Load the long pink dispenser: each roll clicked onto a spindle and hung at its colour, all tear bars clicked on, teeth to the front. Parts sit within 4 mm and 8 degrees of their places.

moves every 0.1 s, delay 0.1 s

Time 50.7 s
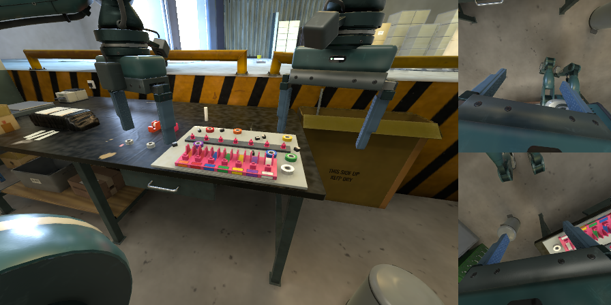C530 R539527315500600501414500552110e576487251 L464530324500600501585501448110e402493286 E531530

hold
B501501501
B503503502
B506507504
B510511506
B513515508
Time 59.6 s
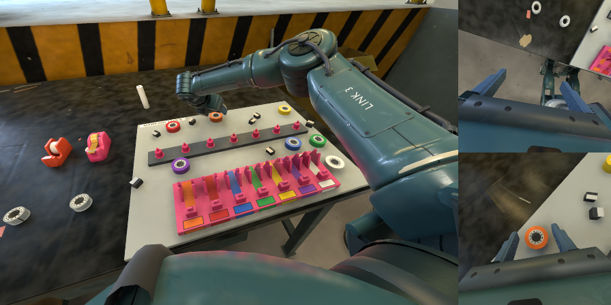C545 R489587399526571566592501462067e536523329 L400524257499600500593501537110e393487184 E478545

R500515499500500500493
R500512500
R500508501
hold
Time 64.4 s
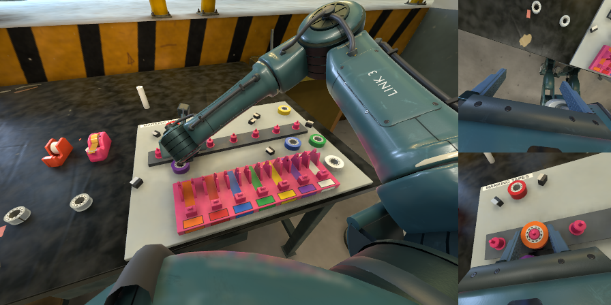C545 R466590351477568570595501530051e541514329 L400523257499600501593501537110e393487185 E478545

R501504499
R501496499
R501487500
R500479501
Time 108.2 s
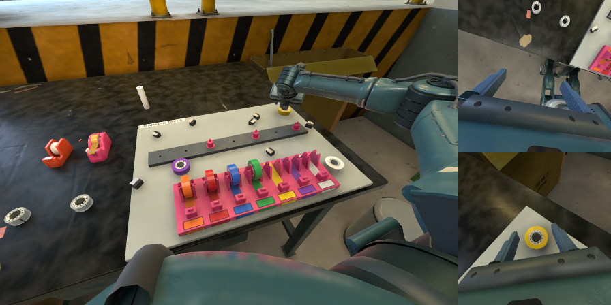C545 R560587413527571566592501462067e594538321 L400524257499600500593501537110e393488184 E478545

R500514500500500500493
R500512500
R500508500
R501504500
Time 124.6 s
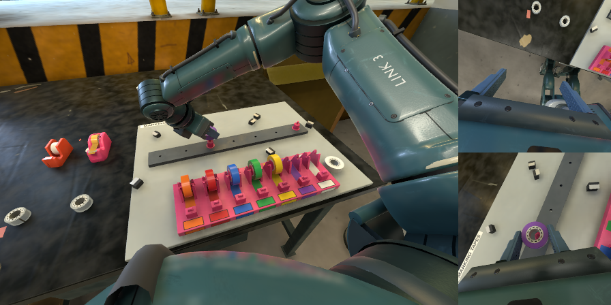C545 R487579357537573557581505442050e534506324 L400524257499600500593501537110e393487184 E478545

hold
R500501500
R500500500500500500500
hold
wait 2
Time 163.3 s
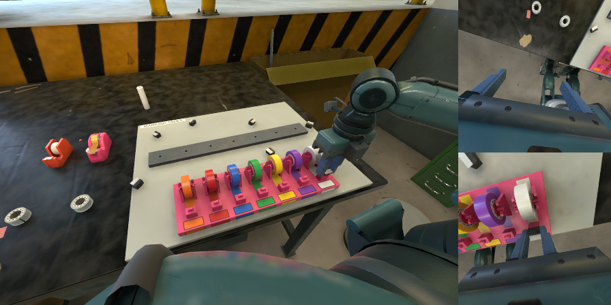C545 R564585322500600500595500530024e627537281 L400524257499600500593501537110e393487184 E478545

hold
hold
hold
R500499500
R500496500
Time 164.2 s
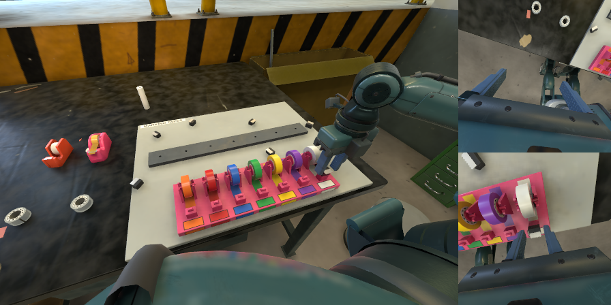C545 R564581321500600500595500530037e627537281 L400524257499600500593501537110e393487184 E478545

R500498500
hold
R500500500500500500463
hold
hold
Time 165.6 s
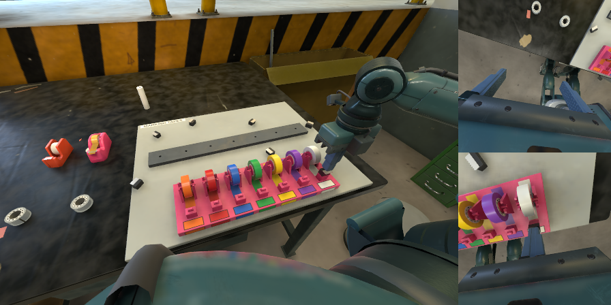C545 R564581321500600500595500530000e627537281 L400524257499600500593501537110e393487184 E478545

R500511500
R500512500
R500514500
hold
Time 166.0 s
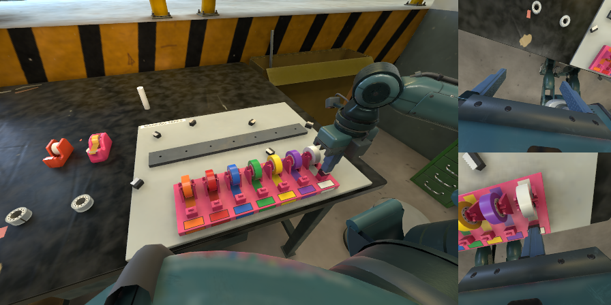C545 R564582322500600501595500530000e627537282 L400525257499600500593500537110e393488185 E478545

R500511500
R500506500
R500501500
R500496500
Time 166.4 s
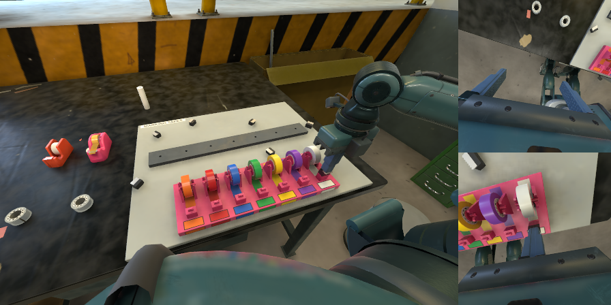C545 R564582321500600499595500530000e627537281 L400524257499600500593501537110e393487184 E478545

R500494500
hold
hold
hold
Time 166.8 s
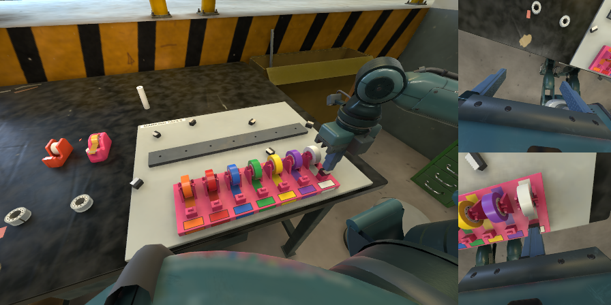C545 R564580321500600500595500530000e627537281 L400524257499600500593501537110e393487184 E478545

R500500500500500500537
hold
hold
hold
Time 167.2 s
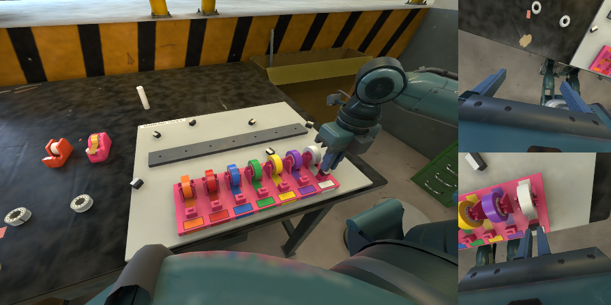C545 R564580321500600500595500530020e627536281 L400524257499600500593501537110e393487184 E478545

hold
hold
hold
hold
R500502500
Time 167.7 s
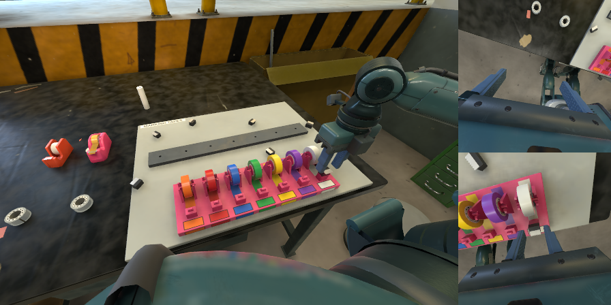C545 R564580321500600500595500530037e627536281 L400524257499600500593501537110e393487184 E478545

R500507500
R500511500500500500493
R500510500
R500507500
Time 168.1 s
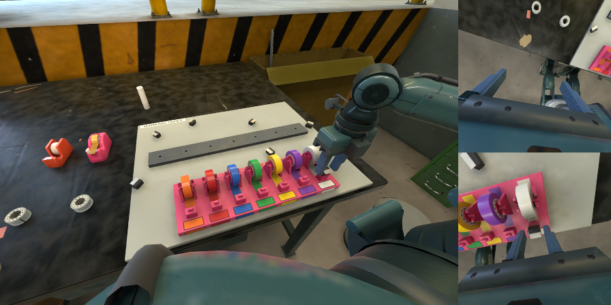C545 R564584321500600500595500530030e627537281 L400524257499600500593501537110e393487184 E478545

hold
R500501500
hold
R500500500500500500470
hold
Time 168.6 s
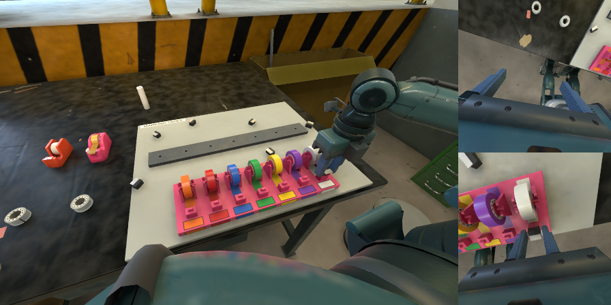C545 R564585321500600500595500530029e627537281 L400524257499600500593501537110e393487184 E478545

hold
R500501500
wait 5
R500500500
R500499500
hold
hold
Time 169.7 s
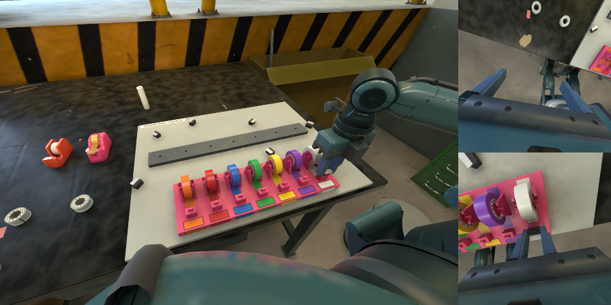C545 R564585321500600499595501530024e627537281 L400524257499600500593501537110e393487184 E478545

R500499500500500500513
hold
hold
hold
hold
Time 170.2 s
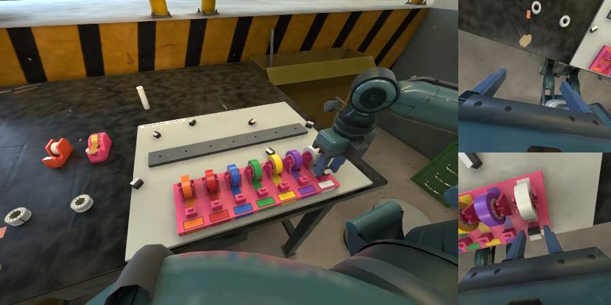C545 R564584321500600499595501530037e627537281 L400524257499600500593501537110e393487184 E478545

hold
R500496500
R500489500
R500477503501503500500
R502465508502509499500
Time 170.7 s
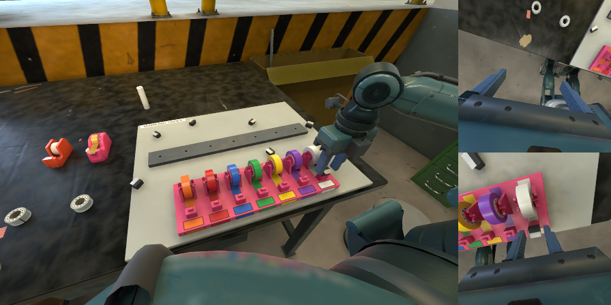C545 R564580322500600500596500528037e627536282 L400524257499600500593501537110e393487184 E478545

R505466522504517497500
R509480540507524496500
R512495554508528497500
R514506559508527497500
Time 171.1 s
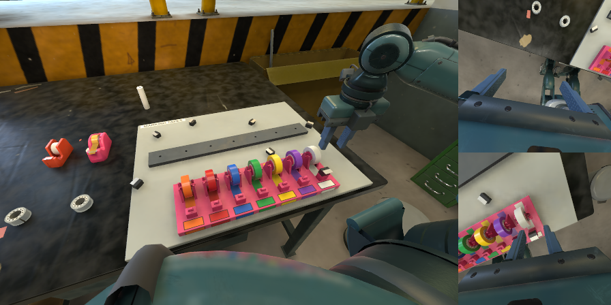C545 R567570336504600508600496497037e624534289 L400524257499600500593501537110e393487184 E478545

R514513561508525498500e488492521 Le500500500
R514517560508523498500
R514518560509523499500
R514522559509523499500
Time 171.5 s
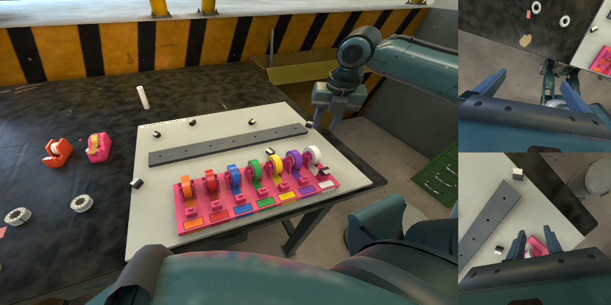C545 R572576362510598515593496462037e618531298 L400524257499600500593501537110e393487184 E478545

R513522557508519500500
R512522554507515500500
R510519543505509500500
R507515529
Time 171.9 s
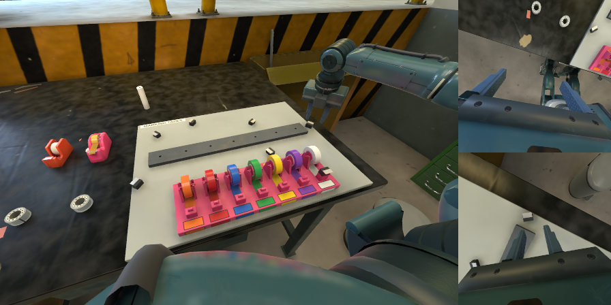C545 R577584383514597521582501442037e610530308 L400524257499600500593501537110e393487184 E478545

R504509515
R502505506
hold
hold
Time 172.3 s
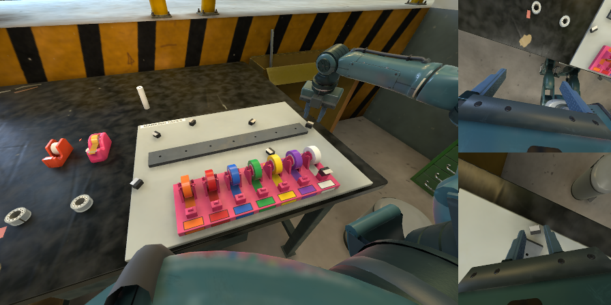C545 R578586387514597522582501442037e608531310 L400524257499600500593501537110e393487184 E478545

R500500500
R500502501500501500500
R500507502499502500500
R500512502499502500500
R500514501
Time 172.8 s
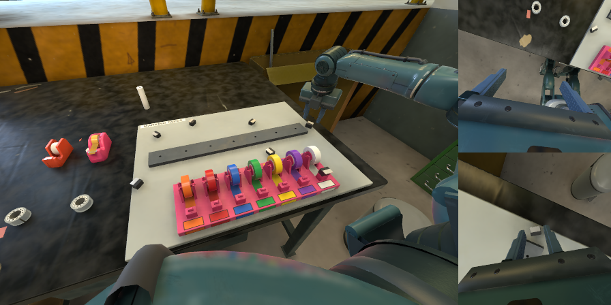C545 R578589388514597521580501441037e607531311 L400524257499600500593501537110e393487184 E478545

R501513500500501500493e499501501
R500510500e499500501
R500506500e499499501
hold
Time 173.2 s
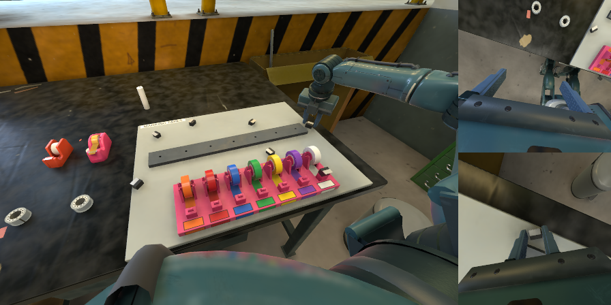C545 R578594388515597520580501440030e607532311 L400525257499600500593501537110e393487184 E478545

hold
hold
R499500500500500500470
hold
hold
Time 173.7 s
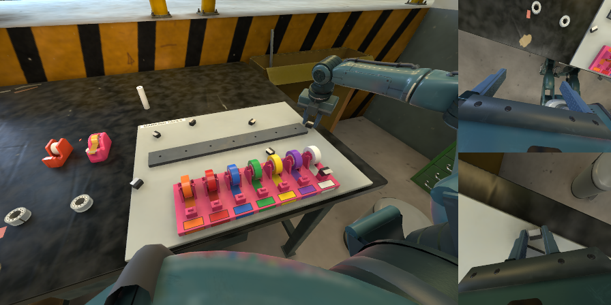C545 R578593388515597521580501440025e607531311 L400524257499600500593501537110e393487184 E478545

hold
hold
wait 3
R500496498500503500500
R499492495500509502500
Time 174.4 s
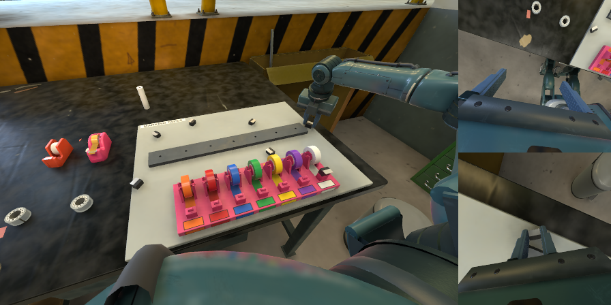C545 R578593388515597520579501439024e607531311 L400524257499600500593501537110e393487184 E478545

R495485486499519504500
R490481476498528506500
R486476466498534506500
R483473458497536506500
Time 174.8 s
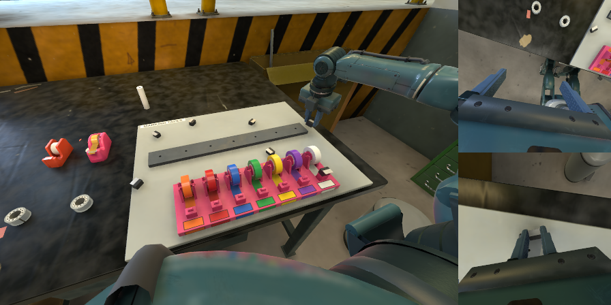C545 R574585378513598513552505415024e609530309 L400524257499600500593501537110e393487184 E478545

R481472454497535505500
R480473452497534503500
R480475450497534502500
R479476448496534502500e507495491
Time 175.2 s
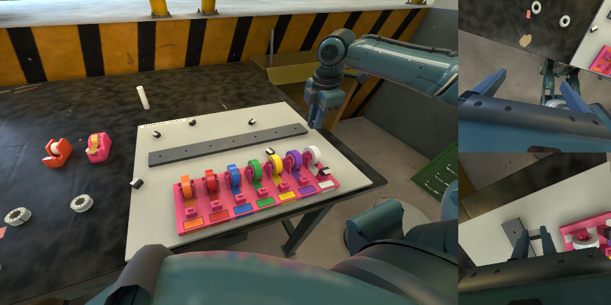C545 R566574358512599504505503400024e613529304 L400524257499600500593501537110e393487184 E478545

R479479447496534501500e506494492
R479482448496534500500
R479488447496535499500
R480493448496537499500
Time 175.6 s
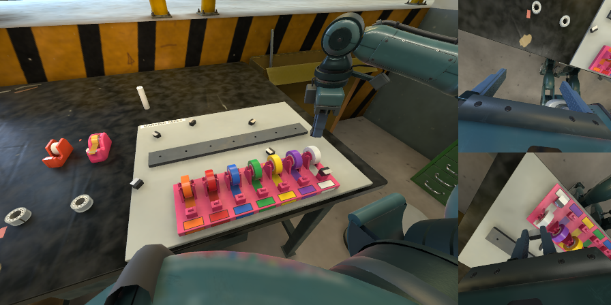C545 R558567337510599494457499410024e615528301 L400525257499600500593501537110e393487184 E478545

R481502451495539498500
R483511457495540496500
R487522467495539495500
R491529477495535495500
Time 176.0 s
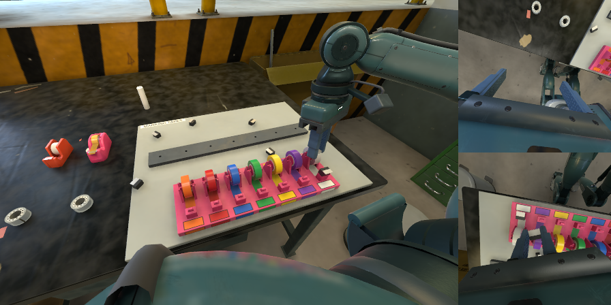C545 R552571319509598482416498446024e616529301 L400524257499600500593501537110e393487184 E478545

R496527487496526496500
R499519495498515498500
R500510499499507499500
hold
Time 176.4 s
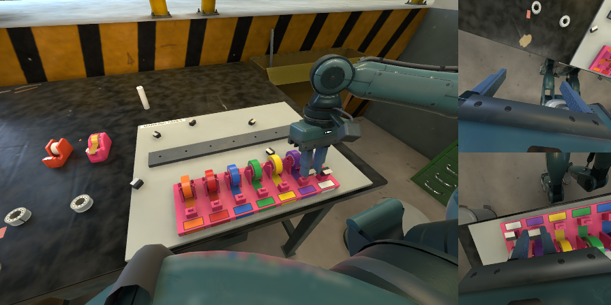C545 R551580316507597476405499470024e616531300 L400524257499600500593501537110e393487184 E478545

hold
hold
R499503500
R499506501501500500500
R500508500
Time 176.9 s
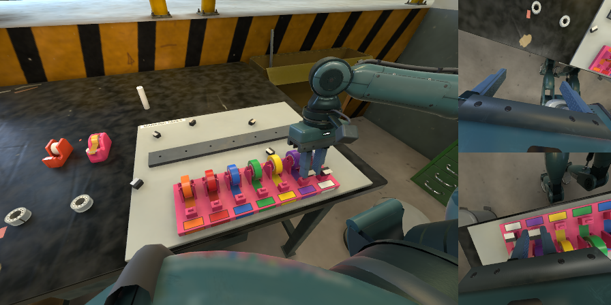C545 R550581316507597476404499471024e616531301 L400524257499600500593501537110e393487184 E478545

R500507500
R500507500
R500508500
R500509500
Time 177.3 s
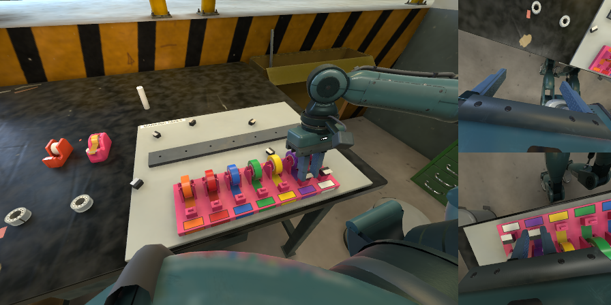C545 R550584316507597477404500471024e616532301 L400524257499600500593501537110e393487184 E478545

R500509500
R500510500
R500509500
R500507500
R500505500
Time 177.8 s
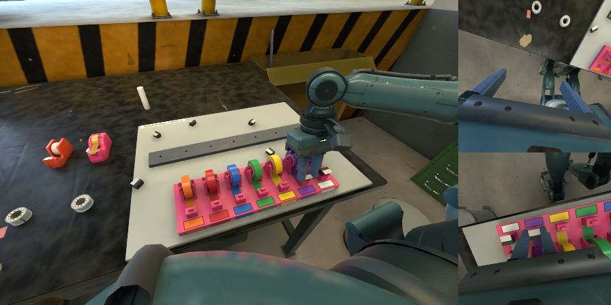C545 R550584316507597477404500471024e616532301 L400525257499600500593501537110e393488184 E478545

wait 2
R500502501
R500500501e500496499
R500499501
hold
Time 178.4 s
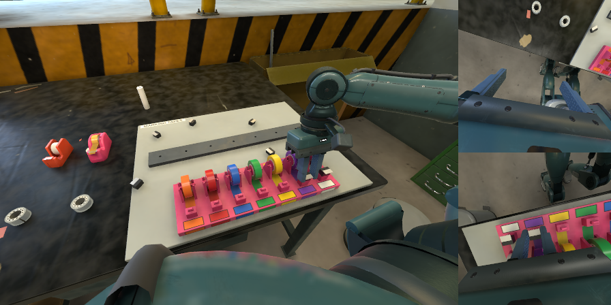C545 R550584316507597477404500471024e616531300 L400524257499600500593501537110e393487184 E478545

hold
R500499501500500500513
hold
hold
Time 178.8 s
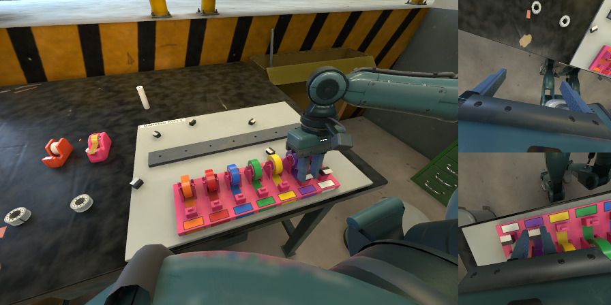C545 R550584316507597477404500471032e616530300 L400524257499600500593501537110e393487184 E478545

hold
R500499499
R500493500
R499485501
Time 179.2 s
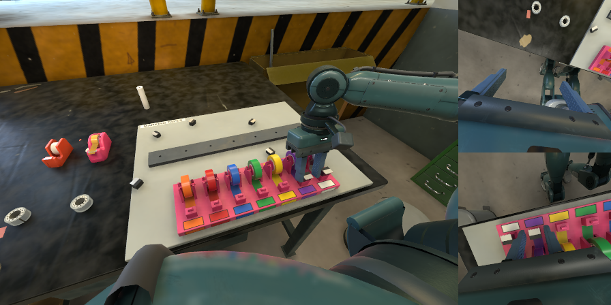C545 R550582316507597477404500471037e616530300 L400524257499600500593501537110e393487184 E478545

R497474508
R494469518500499500500
R488479535501497501500
R482494550502495502500
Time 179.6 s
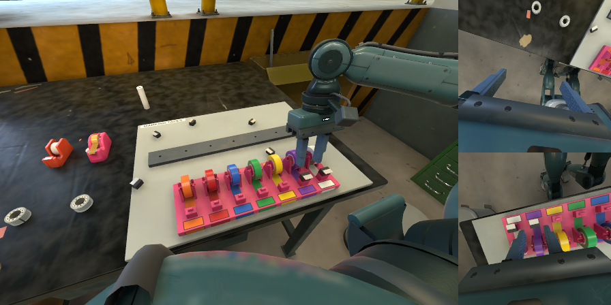C545 R548572324507597477405499469037e612527305 L400524257499600500593501537110e393487184 E478545

R480505557503492503500e471491528
R480510559504489503500e470491526
R480512558505488503500
R480513558505489504500
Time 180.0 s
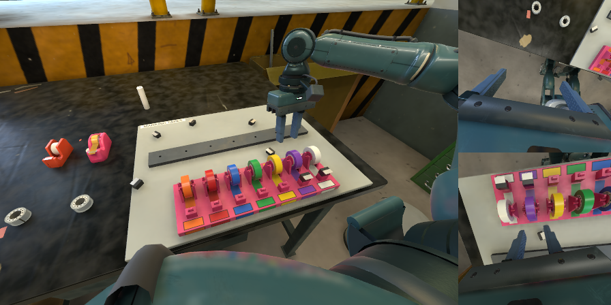C545 R539574347505598482410497456037e599523317 L400524257499600500593501537110e393487184 E478545

R480515558505489504500
R480516558505488503500
R480516558505487503500
R481516557506486503500e457504518
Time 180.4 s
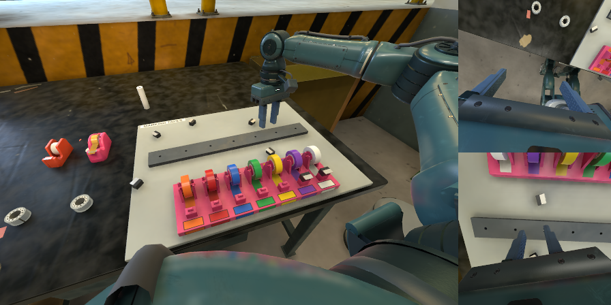C545 R530580371503599489419495442037e583526326 L400524257499600500593501537110e393487184 E478545

R482517554507485503500
R484515547507484503500
R489512532506486502500
R495507517506489502500
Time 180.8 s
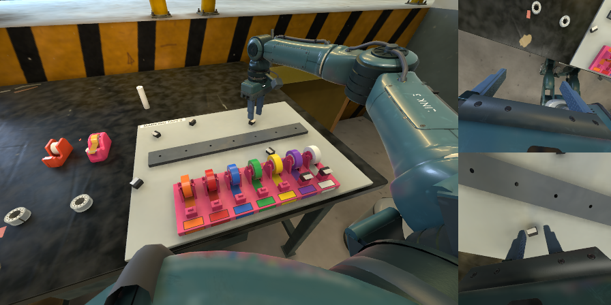C545 R524586390500600497433498426037e568529331 L400524257499600500593501537110e393487184 E478545

R499503507504493501500
R500502503
hold
hold
